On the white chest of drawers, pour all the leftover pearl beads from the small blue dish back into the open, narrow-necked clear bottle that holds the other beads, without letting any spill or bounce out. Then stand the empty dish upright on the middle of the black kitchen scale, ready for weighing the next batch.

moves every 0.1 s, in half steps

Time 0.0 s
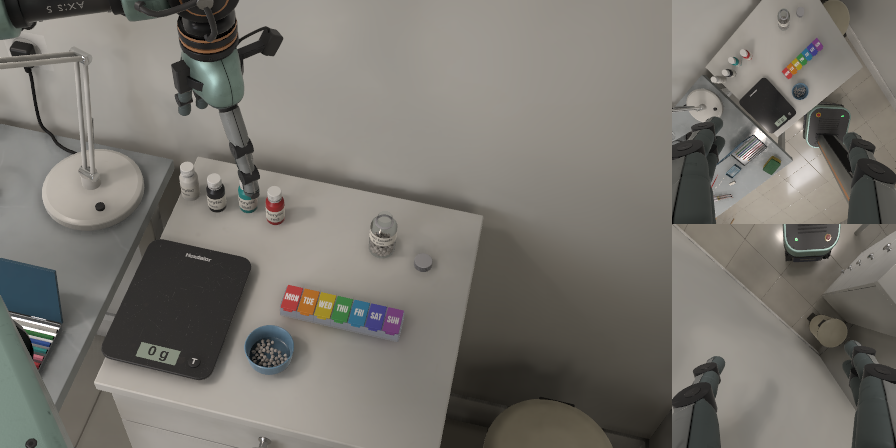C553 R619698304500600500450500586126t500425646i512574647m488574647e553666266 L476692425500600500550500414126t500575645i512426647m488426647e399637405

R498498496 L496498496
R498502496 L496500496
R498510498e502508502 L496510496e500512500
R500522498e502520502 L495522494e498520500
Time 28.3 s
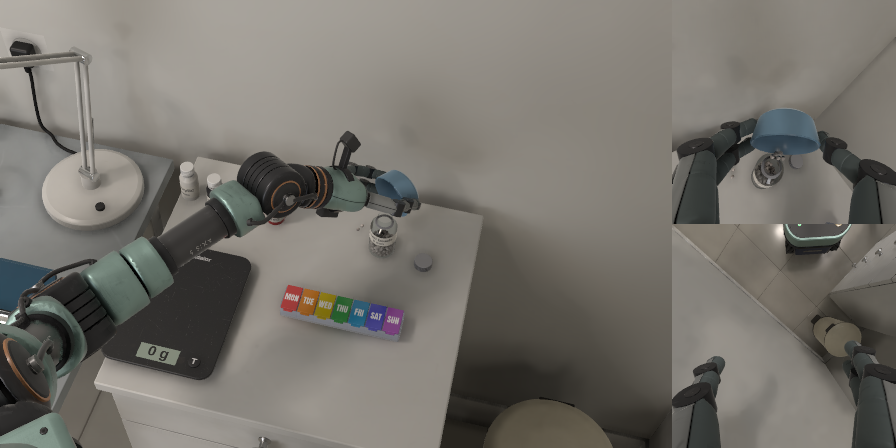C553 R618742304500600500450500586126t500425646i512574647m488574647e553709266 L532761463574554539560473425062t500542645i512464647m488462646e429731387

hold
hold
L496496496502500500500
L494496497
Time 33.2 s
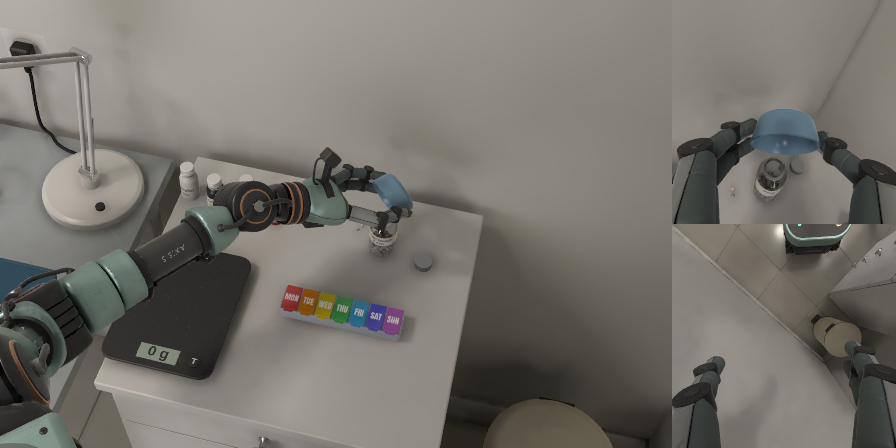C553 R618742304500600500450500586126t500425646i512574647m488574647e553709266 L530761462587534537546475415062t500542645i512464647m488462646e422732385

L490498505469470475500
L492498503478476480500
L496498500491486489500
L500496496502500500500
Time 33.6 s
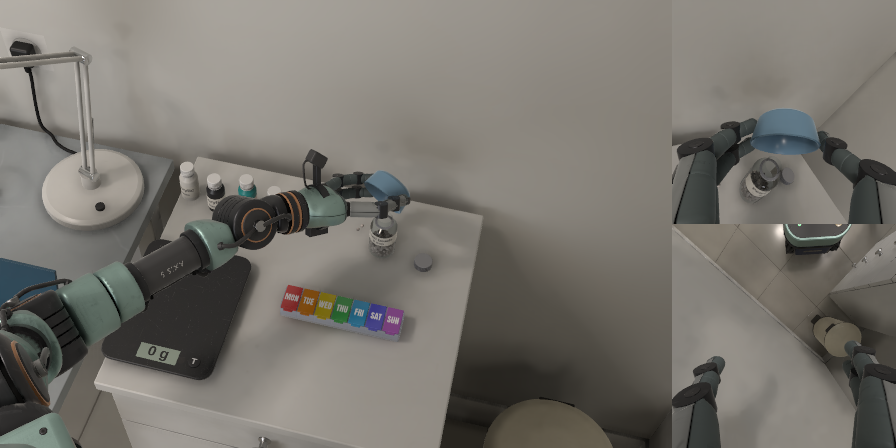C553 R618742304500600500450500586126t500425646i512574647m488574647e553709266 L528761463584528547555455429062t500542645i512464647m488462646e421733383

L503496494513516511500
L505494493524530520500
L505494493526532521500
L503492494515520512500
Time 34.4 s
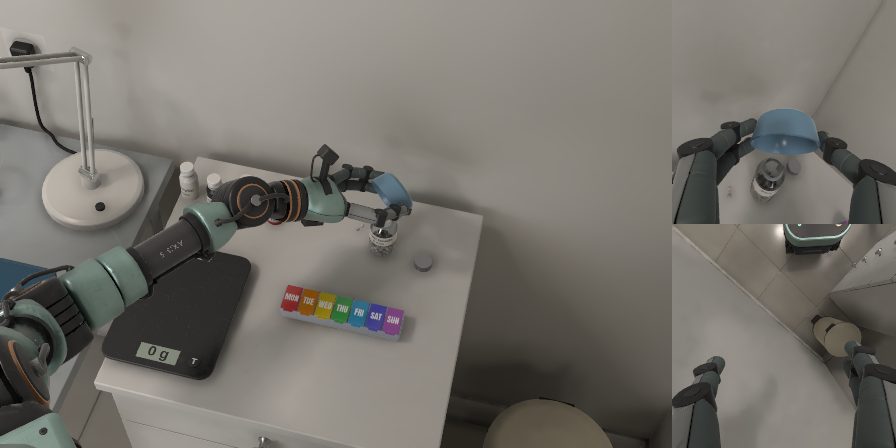C553 R618742304500600500450500586126t500425646i512574647m488574647e553709266 L530761462588534534543475414062t500542645i512464647m488462646e422731386

L498488496497496506500
L495482494493492513500
L491474493488486517500
L485470491484480522500
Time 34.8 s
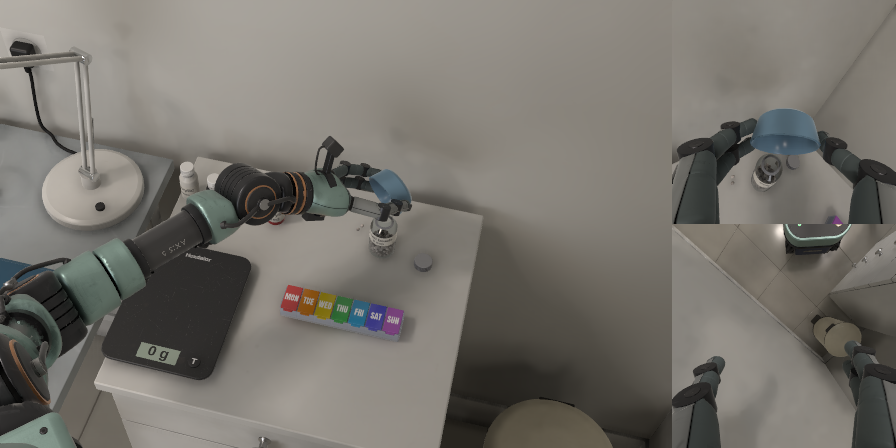C553 R618742304500600500450500586126t500425646i512574647m488574647e553709266 L529758461581545538552474419062t500542645i512464647m488462646e420730387

L475466491477474529500
L465466488473468531500
L454468485471466531500
L444472480467464530500
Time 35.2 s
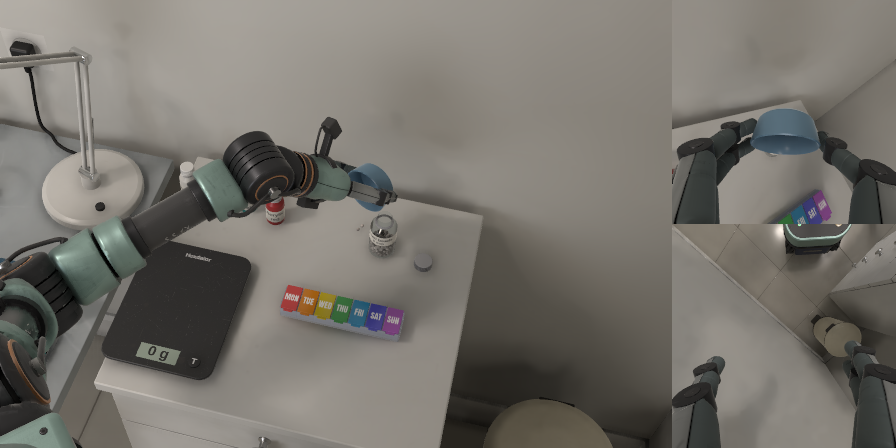C553 R618742304500600500450500586126t500425646i512574647m488574647e553709266 L520752459559569542575474439062t500542645i512464647m488462646e419725391

L435480477463464528500
L429488475462464526500
L423494472460464524500
L417500470458466520500
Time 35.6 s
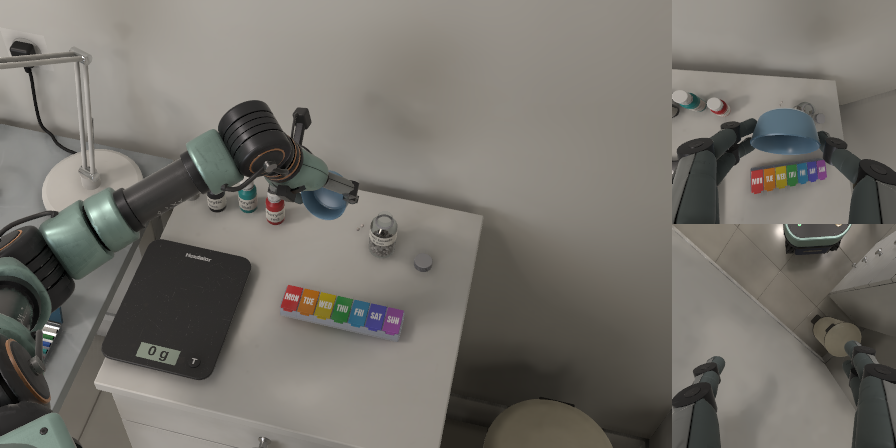C553 R618742304500600500450500586126t500425646i512574647m488574647e553709266 L504751453534588533592476469062t500542645i512464647m488462646e417719396

L410506469456468519500
L404514468451470517500
L400522468449470513500
L400528468451472511500
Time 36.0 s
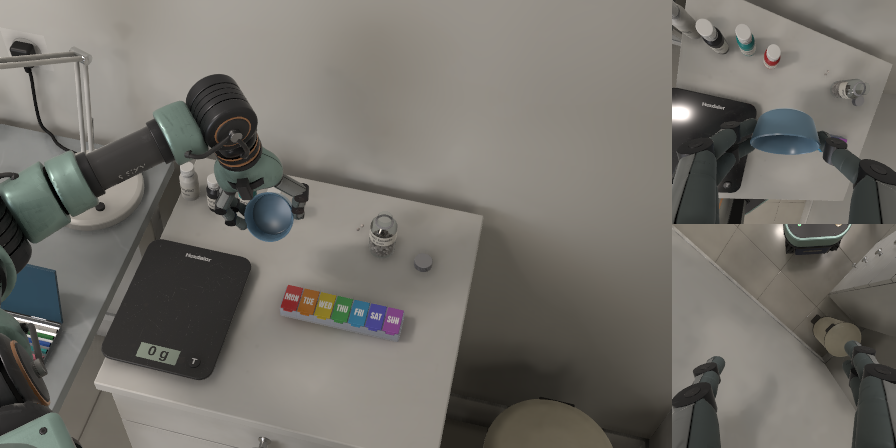C553 R618742304500600500450500586126t500425646i512574647m488574647e553709266 L484755447519598507598481498062t500542645i512464647m488462646e407707400

L402532468451470509500
L406536467448470507500
L411542471448470503500
L419548474450470501500
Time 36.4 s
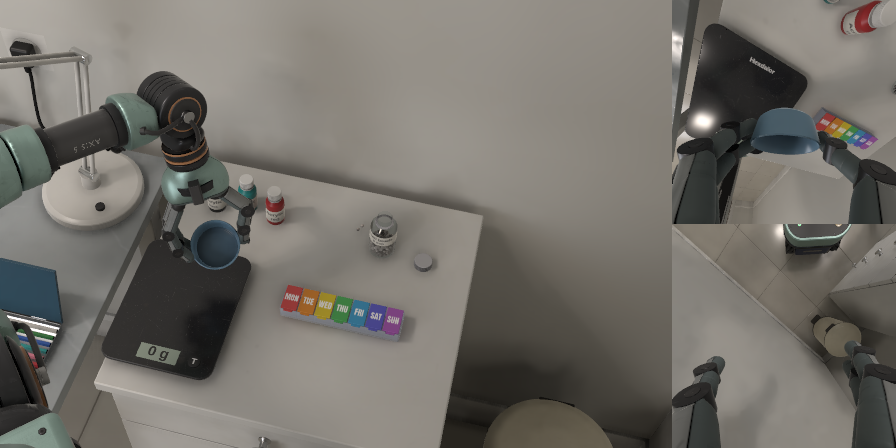C553 R618742304500600500450500586126t500425646i512574647m488574647e553709266 L465764440517595474596490525062t500542645i512464647m488462646e398694402

L427556477450470499500
L439558478453472495500
L458554482459476494500
R500498496 L474544487467482495500
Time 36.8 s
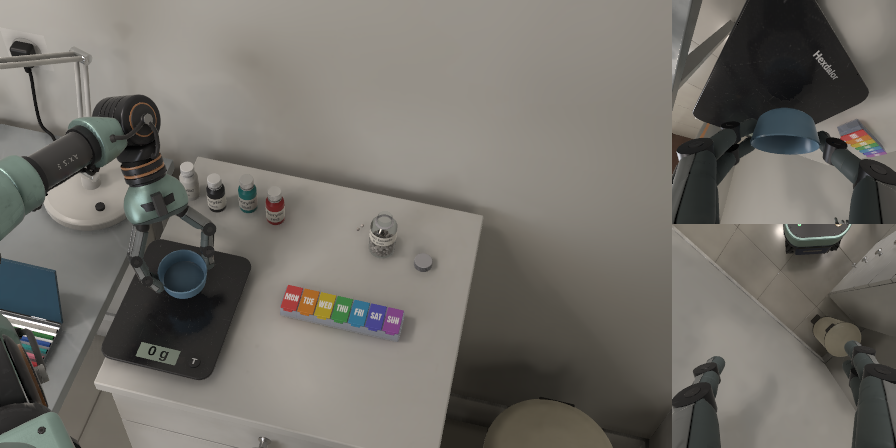C553 R618742304500600500450500586126t500425646i512574647m488574647e553709266 L454776436528581449589498546062t500542645i512464647m488462646e400705398

L487534489478486496500
L491524493486490497500
L495516494492496499500
L498512496
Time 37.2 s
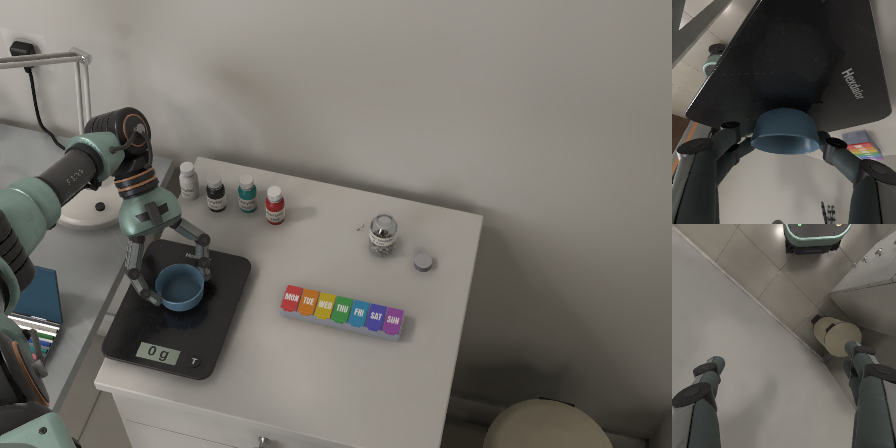C553 R619742304500600500450500586126t500425646i512574647m488574647e554709266 L453781435533575442586501551062t500542645i512464647m488462646e407712397

L500508498
L500504498
L500502498
hold
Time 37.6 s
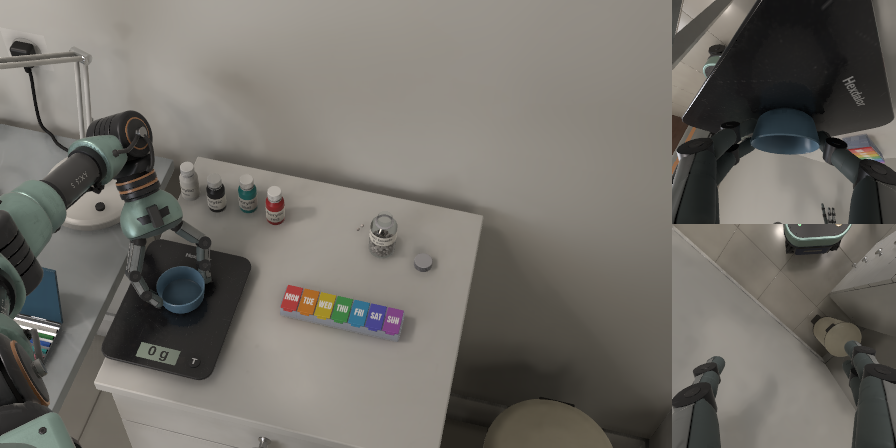C553 R619742304500600500450500586126t500425646i512574647m488574647e554709266 L453783436533575442586501551062t500542645i512464647m488462646e409714397

hold
hold
Lt500493500i500506499m500506499
Lt500499500i500501500m500500501
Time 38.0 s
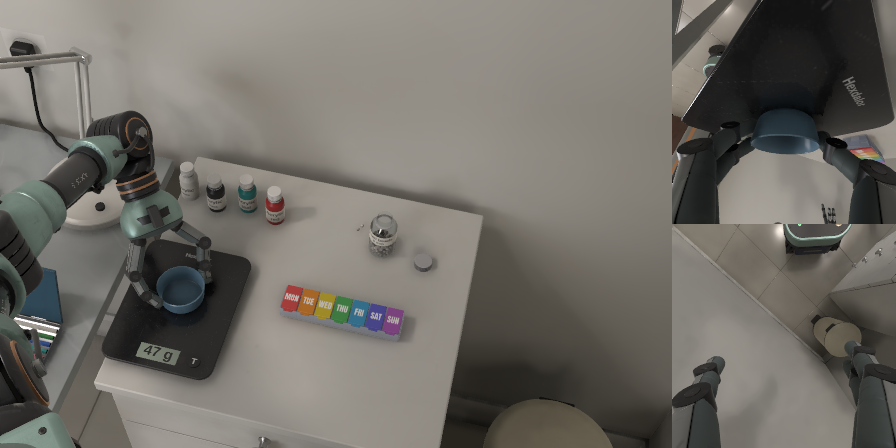C553 R618742304500600500450500586126t500425646i512574647m488574647e554709266 L453783436532575442586501550063t500542645i512464647m488461646e409714397

Lt500501500i500498500m500499500
Lt500502500i500497500m500497500
Lt500504500i500496500m500497500
Lt500508500i500489500m500492500
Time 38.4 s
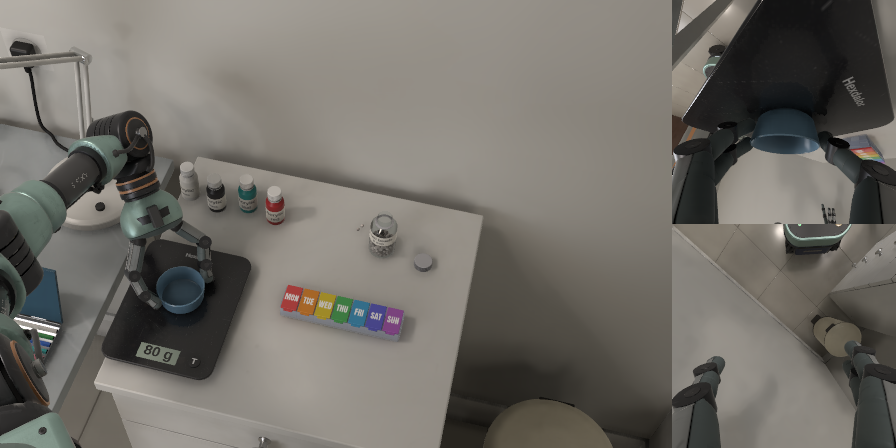C553 R619742304500600500450500586126t500425646i512574647m488574647e554709266 L452783436532575442586501550070t500546645i512460647m488458647e409714397

Lt500505500i500491500
Lt500502500m500495500
hold
hold
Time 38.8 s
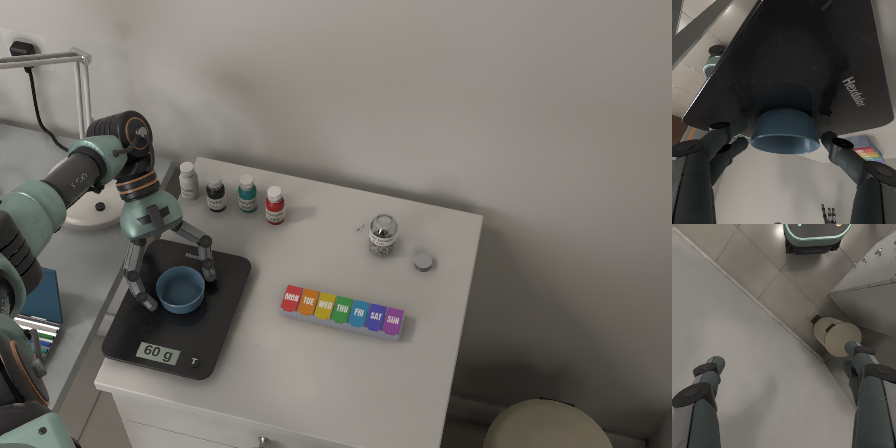C553 R618742304500600500450500586126t500425646i512574647m488574647e554709266 L452783436532575442586501550081t500550645i512453647m488452647e409714397

L498494496t500505500i500493500m500494500
L498484496
L498470498
L498454500t500502500
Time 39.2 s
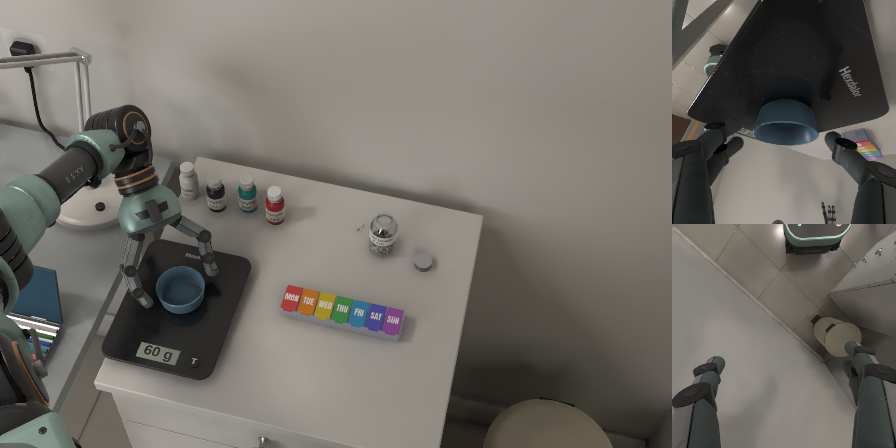C553 R619742304500600500450500586126t500425646i512574647m488574647e554709266 L452779436532575442586501550091t500554646i512446647m488447647e407712398

L496440502500498500500
L494426503
L492420505
L493420507
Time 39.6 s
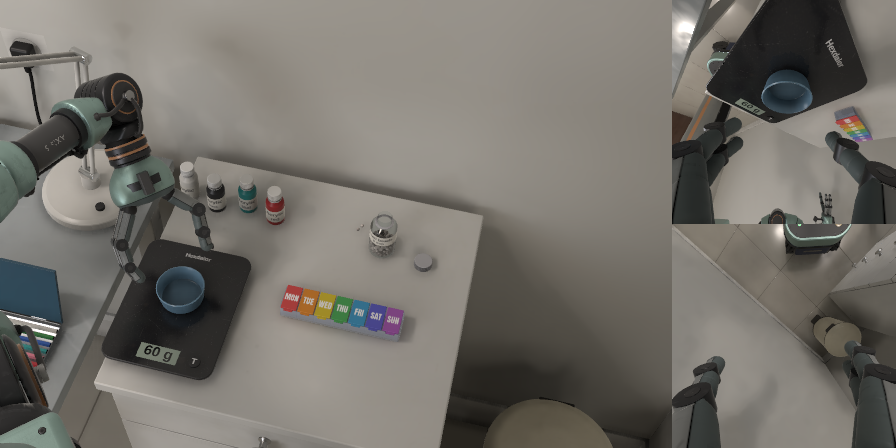C553 R618742304500600500450500586126t500425646i512574647m488574647e554709266 L451764437533575443586502551092t500555646i512446647m488446647e400702400

L493432507
L494448505
L496464502
hold
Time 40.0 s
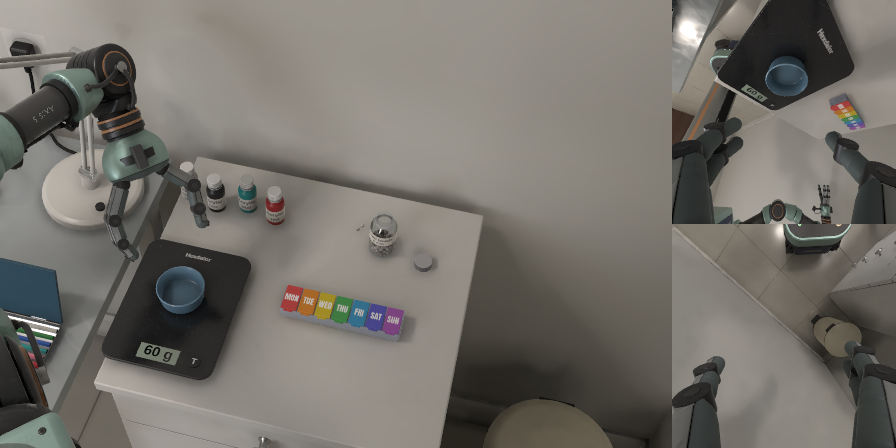C553 R619742304500600500450500586126t500425646i512574647m488574647e554709266 L451755439533575443586501551092t500555646i512446647m488446647e398693402

hold
hold
hold
hold
L495498494
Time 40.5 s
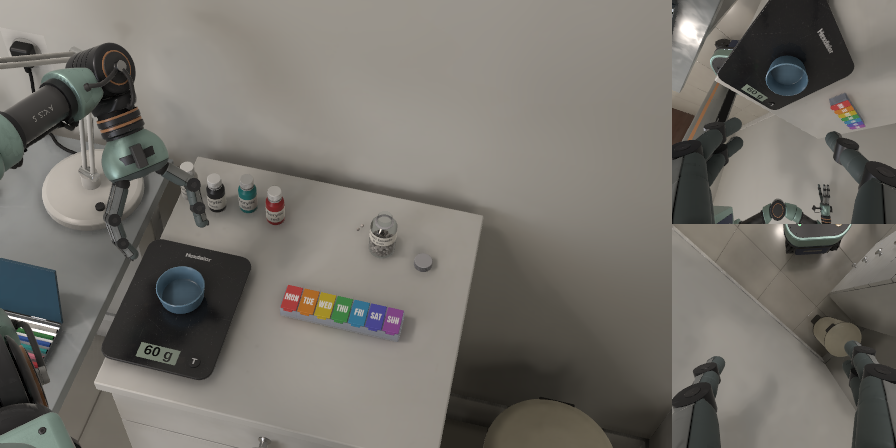C553 R619742304500600500450500586126t500425646i512574647m488574647e554709266 L451755439533575443586501551092t500555646i512446647m488446647e398693402

hold
hold
hold
hold
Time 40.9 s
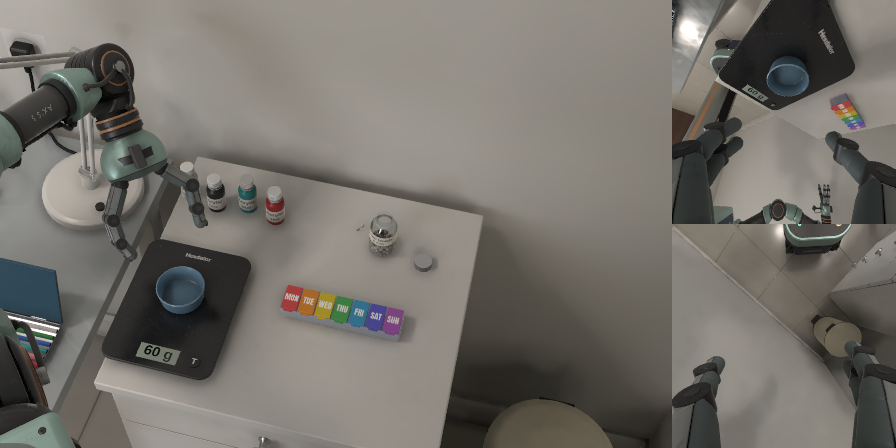C553 R618742304500600500450500586126t500425646i512574647m488574647e554709266 L450755439533575443586501551092t500555646i512446647m488446647e398692402

hold
hold
hold
hold
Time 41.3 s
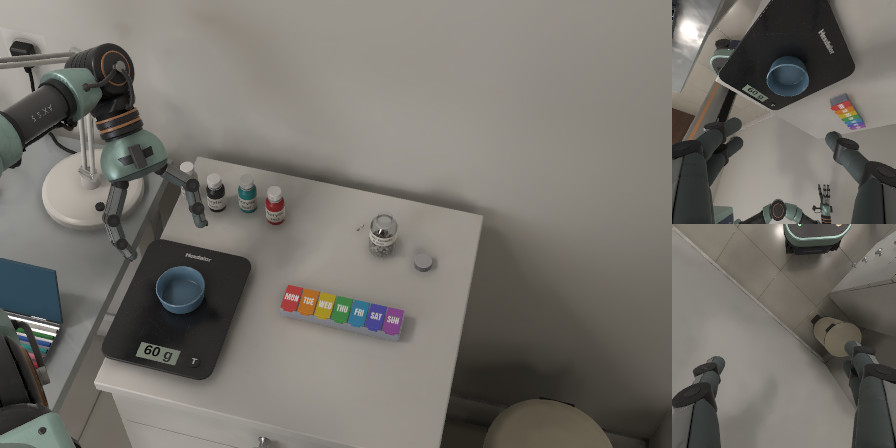C553 R618742304500600500450500586126t500425646i512574647m488574647e554709266 L450755439533575443586501551092t500555646i512446647m488446647e398692402

done
